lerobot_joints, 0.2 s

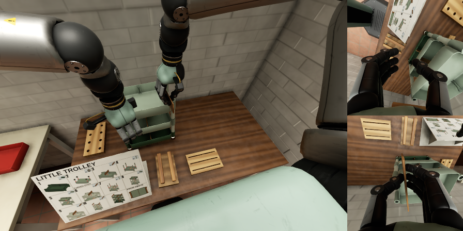R joints 130 28 -117 110 -67 32 76, 490 -110 465, -1 9 -100, -9 99 9, 0, tips 0 -10 144, 23 7 146, 0 7 146, -23 7 146. L joints 123 22 -107 122 -70 23 30, 414 60 419, 0 0 -100, 94 34 0, 30, tips 0 25 145, 23 -23 146, 0 -23 146, -23 -23 147. Torso joints 811. Base. Camera 128 -22 830, 59 -17 -79, -28 -96 0
{"right_j1.pos": 130.5, "right_j2.pos": 28.3, "right_j3.pos": -116.9, "right_j4.pos": 109.9, "right_j5.pos": -66.7, "right_j6.pos": 32.2, "right_j7.pos": 76.0, "right_grip.pos": 0, "right_thumb_x.pos": 0.0, "right_thumb_y.pos": -9.5, "right_thumb_z.pos": 144.3, "right_index_x.pos": 23.0, "right_index_y.pos": 7.4, "right_index_z.pos": 146.3, "right_middle_x.pos": 0.0, "right_middle_y.pos": 7.3, "right_middle_z.pos": 146.4, "right_ring_x.pos": -23.0, "right_ring_y.pos": 7.5, "right_ring_z.pos": 146.4, "left_j1.pos": 122.7, "left_j2.pos": 22.0, "left_j3.pos": -106.8, "left_j4.pos": 121.8, "left_j5.pos": -70.3, "left_j6.pos": 23.2, "left_j7.pos": 29.5, "left_grip.pos": 24, "left_thumb_x.pos": 0.0, "left_thumb_y.pos": 24.9, "left_thumb_z.pos": 144.6, "left_index_x.pos": 23.0, "left_index_y.pos": -22.5, "left_index_z.pos": 146.4, "left_middle_x.pos": 0.0, "left_middle_y.pos": -22.5, "left_middle_z.pos": 146.4, "left_ring_x.pos": -23.0, "left_ring_y.pos": -22.6, "left_ring_z.pos": 146.8, "t1.pos": 810.7, "forward.pos": 0.0, "left.pos": 0.0, "turn_left.pos": 0.0}

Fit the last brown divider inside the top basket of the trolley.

{"right_j1.pos": 126.5, "right_j2.pos": 21.3, "right_j3.pos": -115.2, "right_j4.pos": 101.1, "right_j5.pos": -66.9, "right_j6.pos": 31.8, "right_j7.pos": 76.5, "right_grip.pos": 0, "right_thumb_x.pos": 0.0, "right_thumb_y.pos": 1.4, "right_thumb_z.pos": 139.0, "right_index_x.pos": 23.0, "right_index_y.pos": 1.6, "right_index_z.pos": 144.1, "right_middle_x.pos": 0.0, "right_middle_y.pos": 0.5, "right_middle_z.pos": 143.5, "right_ring_x.pos": -23.0, "right_ring_y.pos": 1.6, "right_ring_z.pos": 144.2, "left_j1.pos": 122.6, "left_j2.pos": 22.0, "left_j3.pos": -106.9, "left_j4.pos": 121.8, "left_j5.pos": -70.3, "left_j6.pos": 23.1, "left_j7.pos": 29.5, "left_grip.pos": 24, "left_thumb_x.pos": 0.0, "left_thumb_y.pos": 24.8, "left_thumb_z.pos": 144.5, "left_index_x.pos": 23.0, "left_index_y.pos": -22.6, "left_index_z.pos": 146.3, "left_middle_x.pos": 0.0, "left_middle_y.pos": -22.6, "left_middle_z.pos": 146.3, "left_ring_x.pos": -23.0, "left_ring_y.pos": -22.7, "left_ring_z.pos": 146.7, "t1.pos": 811.4, "forward.pos": -0.1, "left.pos": -0.1, "turn_left.pos": 0.0}
